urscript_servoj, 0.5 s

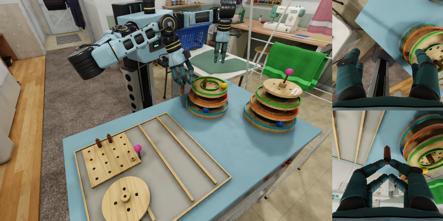R joints 78 71 -60 133 81 -91 -41, 436 -230 231, 40 7 -91, -17 99 0, 6, tips 18 -11 131, 19 11 131, -19 8 129, -19 -6 129. L joints 95 43 -79 110 -82 102 3, 425 136 223, 0 0 -100, 41 -91 0, 112, tips 19 66 131, 19 -66 131, -19 -66 131, -19 66 131. Torso joints 666. Base. Camera 728 -740 555, -48 61 -63, 80 60 -3
servoj([1.3642, 1.2405, -1.0557, 2.3139, 1.4116, -1.5833, -0.7085]) # right
rq_move(242) # right
set_thumb([0.018, -0.011, 0.131]) # right
set_index([0.019, 0.011, 0.131]) # right
set_middle([-0.019, 0.008, 0.129]) # right
set_ring([-0.019, -0.006, 0.129]) # right
servoj([1.6530, 0.7486, -1.3819, 1.9269, -1.4297, 1.7793, 0.0467]) # left
rq_move(0) # left
set_thumb([0.019, 0.066, 0.131]) # left
set_index([0.019, -0.066, 0.131]) # left
set_middle([-0.019, -0.066, 0.131]) # left
set_ring([-0.019, 0.066, 0.131]) # left
set_torso([0.666])
set_base([0.000, 0.000, 0.0000])

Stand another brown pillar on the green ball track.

servoj([1.4836, 0.7490, -1.0869, 2.1095, 1.4261, -1.6697, -0.8072]) # right
rq_move(255) # right
set_thumb([0.018, -0.008, 0.130]) # right
set_index([0.019, 0.007, 0.130]) # right
set_middle([-0.019, 0.008, 0.130]) # right
set_ring([-0.019, -0.006, 0.130]) # right
servoj([1.6532, 0.7499, -1.3809, 1.9284, -1.4284, 1.7793, 0.0473]) # left
